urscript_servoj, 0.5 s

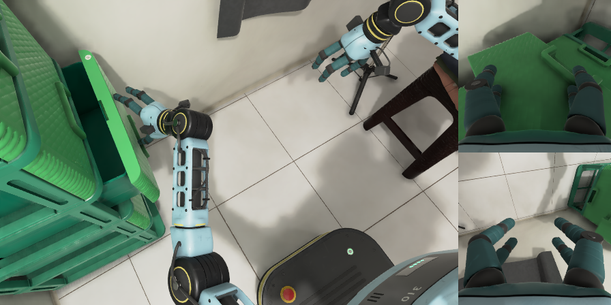R joints 84 50 -66 90 91 -90 -44, 558 -215 643, 21 27 -94, 8 95 29, 59, tips 18 -38 131, 19 38 131, -19 38 131, -19 -39 131. L joints 56 18 -43 69 -4 -76 40, 730 259 569, 72 43 -55, -62 4 -79, 112, tips 19 66 131, 19 -66 131, -19 -66 131, -19 67 131. Torso joints 271. Camera 288 244 1245, 32 -19 -93, -51 -86 0
servoj([1.4687, 0.8737, -1.1459, 1.5672, 1.5805, -1.5731, -0.7760]) # right
rq_move(120) # right
set_thumb([0.018, -0.038, 0.131]) # right
set_index([0.019, 0.038, 0.131]) # right
set_middle([-0.019, 0.038, 0.131]) # right
set_ring([-0.019, -0.039, 0.131]) # right
servoj([0.9795, 0.3094, -0.7473, 1.2028, -0.0660, -1.3276, 0.7035]) # left
rq_move(0) # left
set_thumb([0.019, 0.066, 0.131]) # left
set_index([0.019, -0.066, 0.131]) # left
set_middle([-0.019, -0.066, 0.131]) # left
set_ring([-0.019, 0.067, 0.131]) # left
set_torso([0.271])

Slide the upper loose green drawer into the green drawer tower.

rq_move(119) # right
set_middle([-0.019, 0.039, 0.131]) # right
set_ring([-0.019, -0.038, 0.131]) # right
servoj([0.9612, 0.3762, -0.7121, 1.2228, -0.0303, -1.2880, 0.6633]) # left
set_ring([-0.019, 0.065, 0.131]) # left
